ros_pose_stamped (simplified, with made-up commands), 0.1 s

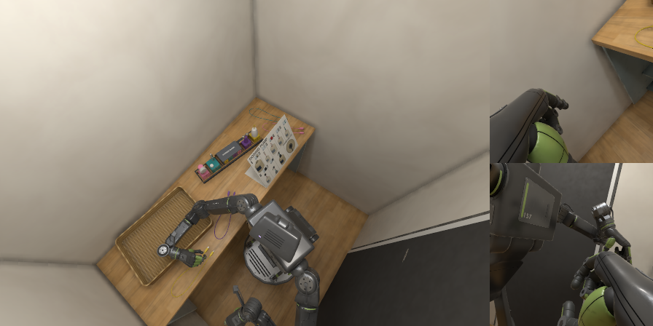R 378 -187 138, -66 36 -66, -20 76 62, 9, tips 18 30 107, 18 64 107, 6 43 74, -10 40 66, -21 39 60. L 402 141 162, 0 0 -100, -100 0 0, 72, tips 15 12 123, 15 -106 124, 6 -43 75, -10 -40 66, -22 -39 60. Base. Camera 185 79 1449, -22 -40 -89, -80 60 -7
right_pose: {position: {x: 0.3782, y: -0.1874, z: 0.1383}, orientation: {x: 0.207, y: -0.886, z: -0.275, w: 0.309}}
right_gripper: {position: 0.0090}
right_thumb: {thumb_x: 0.0179, thumb_y: 0.0297, thumb_z: 0.1065}
right_index: {index_x: 0.0179, index_y: 0.0640, index_z: 0.1075}
right_middle: {middle_x: 0.0062, middle_y: 0.0435, middle_z: 0.0744}
right_ring: {ring_x: -0.0096, ring_y: 0.0403, ring_z: 0.0661}
right_little: {little_x: -0.0211, little_y: 0.0393, little_z: 0.0596}
left_pose: {position: {x: 0.4021, y: 0.1414, z: 0.1621}, orientation: {x: 0.707, y: -0.707, z: 0.000, w: 0.001}}
left_gripper: {position: 0.0718}
left_thumb: {thumb_x: 0.0151, thumb_y: 0.0123, thumb_z: 0.1230}
left_index: {index_x: 0.0153, index_y: -0.1056, index_z: 0.1237}
left_middle: {middle_x: 0.0062, middle_y: -0.0434, middle_z: 0.0745}
left_ring: {ring_x: -0.0097, ring_y: -0.0400, ring_z: 0.0660}
left_little: {little_x: -0.0215, little_y: -0.0393, little_z: 0.0596}
base: {forward: 0.0000, left: 0.0000, turn_left: 0.000}

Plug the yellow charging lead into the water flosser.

right_pose: {position: {x: 0.3859, y: -0.1890, z: 0.1240}, orientation: {x: 0.198, y: -0.905, z: -0.218, w: 0.306}}
right_thumb: {thumb_x: 0.0182, thumb_y: 0.0296, thumb_z: 0.1066}
right_index: {index_x: 0.0179, index_y: 0.0641, index_z: 0.1076}
right_middle: {middle_x: 0.0061, middle_y: 0.0444, middle_z: 0.0742}
right_ring: {ring_x: -0.0097, ring_y: 0.0401, ring_z: 0.0667}
right_little: {little_x: -0.0209, little_y: 0.0393, little_z: 0.0602}
left_gripper: {position: 0.0715}
left_thumb: {thumb_x: 0.0151, thumb_y: 0.0120, thumb_z: 0.1231}
left_index: {index_x: 0.0155, index_y: -0.1057, index_z: 0.1242}
left_middle: {middle_x: 0.0057, middle_y: -0.0436, middle_z: 0.0740}
left_ring: {ring_x: -0.0098, ring_y: -0.0401, ring_z: 0.0659}
left_little: {little_x: -0.0206, little_y: -0.0394, little_z: 0.0601}
base: {forward: 0.0000, left: -0.0003, turn_left: 0.001}
